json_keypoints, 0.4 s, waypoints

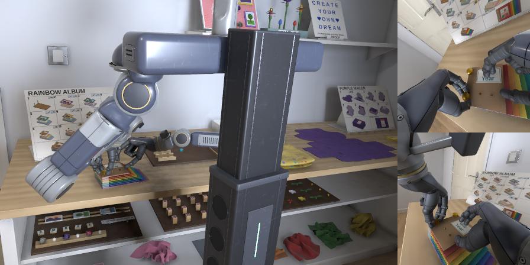R 421 122 70, 1 68 -73, 78 45 43, 31, tips 16 24 124, 24 70 125, 7 71 126, -10 40 66, -22 39 59. L 387 204 62, 0 1 -100, -84 -54 0, 16, tips 15 -31 125, 24 -62 126, 6 -61 125, -10 -40 66, -21 -39 60. Base. Camera -657 515 556, 79 -53 -30, -54 -84 6
{"right": {"points": [419.4, 40.8, 158.3, 400.9, 110.8, 59.2, 440.8, 134.1, 81.5], "thumb": [15.8, 24.0, 124.3], "index": [24.0, 70.1, 125.4], "middle": [6.6, 70.5, 125.9], "ring": [-10.1, 39.8, 66.3], "little": [-21.5, 39.2, 59.1]}, "left": {"points": [387.4, 203.1, 182.4, 372.3, 193.9, 62.4, 402.5, 213.4, 62.5], "thumb": [15.3, -30.7, 124.5], "index": [24.1, -61.8, 125.8], "middle": [6.3, -61.5, 125.3], "ring": [-10.0, -40.4, 66.2], "little": [-21.1, -38.7, 60.0]}, "base": [0.0, 0.0, 0.000]}

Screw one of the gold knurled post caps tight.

{"right": {"points": [419.4, 42.1, 153.1, 396.8, 108.7, 51.0, 444.8, 137.1, 77.7], "thumb": [8.7, 13.6, 125.0], "index": [24.1, 69.9, 125.5], "middle": [6.6, 70.6, 125.8], "ring": [-10.1, 39.8, 66.5], "little": [-21.5, 39.6, 59.0]}, "left": {"points": [388.6, 203.2, 181.9, 378.6, 202.6, 61.9, 398.4, 205.1, 61.9], "thumb": [18.2, -58.7, 112.7], "index": [21.0, -47.9, 119.9], "middle": [5.3, -49.1, 119.3], "ring": [-10.0, -40.4, 62.3], "little": [-20.2, -39.1, 55.9]}}
